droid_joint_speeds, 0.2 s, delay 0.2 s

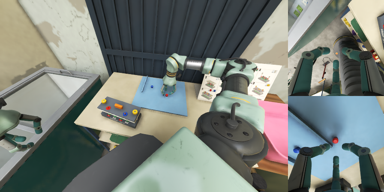R joints 76 81 -85 103 -124 98 27, 396 -498 886, 0 1 -100, -82 58 0, 38, tips 0 -27 146, 23 13 147, -23 14 147. L joints 119 43 -111 115 -101 97 -24, 435 202 1039, 0 0 -100, 48 -88 0, 37, tips 0 27 146, 23 -13 146, -23 -13 146. Torso joints 360. Base. Head -37 47. Camera 89 -50 1394, 54 -41 -73, -60 -80 0

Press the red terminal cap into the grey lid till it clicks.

[0.00, 0.00, 0.00, -0.02, 0.00, 0.00, -0.02, 0.74, 0.000, 0.000, 0.000, 0.000, 0.000, 0.000, 0.000, 0.000, 0.000, 0.30, 0.55, -0.14, 0.10, -0.15, 0.34, 0.09, 0.74, 0.000, 0.000, 0.000, 0.000, 0.000, 0.000, 0.000, 0.000, 0.000, 0.000, 0.000, 0.000, 0.00, 0.00, 0.00]
